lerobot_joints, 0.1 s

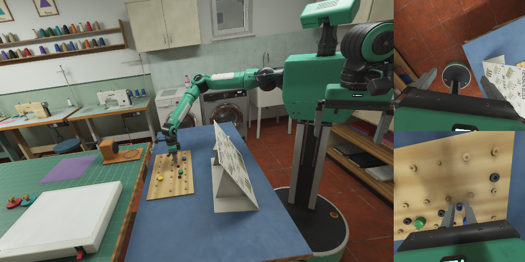R joints 32 89 -64 82 -87 58 -133, 404 -715 850, 0 0 -100, -82 -57 0, 25. L joints 112 21 -93 83 -70 97 -117, 610 50 1253, 0 0 -100, 0 -100 0, 110. Torso joints 710. Base. Camera 1142 -34 1511, -75 -50 -44, -50 86 -12
{"right_j1.pos": 31.9, "right_j2.pos": 89.0, "right_j3.pos": -63.6, "right_j4.pos": 82.4, "right_j5.pos": -86.6, "right_j6.pos": 58.3, "right_j7.pos": -132.6, "right_grip.pos": 22, "left_j1.pos": 112.0, "left_j2.pos": 20.6, "left_j3.pos": -93.3, "left_j4.pos": 83.3, "left_j5.pos": -70.1, "left_j6.pos": 96.8, "left_j7.pos": -116.7, "left_grip.pos": 100, "t1.pos": 710.4, "forward.pos": 0.0, "left.pos": 0.0, "turn_left.pos": 0.0}

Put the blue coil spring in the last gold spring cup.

{"right_j1.pos": 31.9, "right_j2.pos": 89.0, "right_j3.pos": -63.6, "right_j4.pos": 82.4, "right_j5.pos": -86.5, "right_j6.pos": 58.3, "right_j7.pos": -132.6, "right_grip.pos": 22, "left_j1.pos": 112.0, "left_j2.pos": 20.6, "left_j3.pos": -93.3, "left_j4.pos": 83.3, "left_j5.pos": -70.1, "left_j6.pos": 96.8, "left_j7.pos": -116.7, "left_grip.pos": 100, "t1.pos": 710.4, "forward.pos": 0.0, "left.pos": 0.0, "turn_left.pos": 0.0}
